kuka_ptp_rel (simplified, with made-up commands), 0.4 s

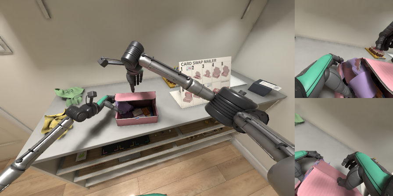R joints 82 16 -64 90 39 -93 60, 580 19 198, 2 0 -100, 100 1 2, 40, tips 15 19 124, 21 75 125, 4 75 125, -12 75 122, -28 77 109. L joints 28 42 -30 105 49 -36 64, 578 105 79, 19 -80 -57, -97 -23 -1, 96, tips 15 12 123, 21 -104 125, 4 -108 125, -13 -107 122, -28 -104 102. Torso joints 233. Base. Head -6 33. Camera 148 -9 492, 75 -9 -66, -10 -99 1

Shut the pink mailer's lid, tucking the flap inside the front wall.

R: PTP_REL {A1 0.01, A2 -0.02, A3 0.00, A4 -0.06, A5 0.00, A6 0.02, A7 -0.03}
R: GRIP(38.5)
L: PTP_REL {A1 1.68, A2 -0.53, A3 -1.00, A4 0.49, A5 -3.55, A6 -4.84, A7 1.05}
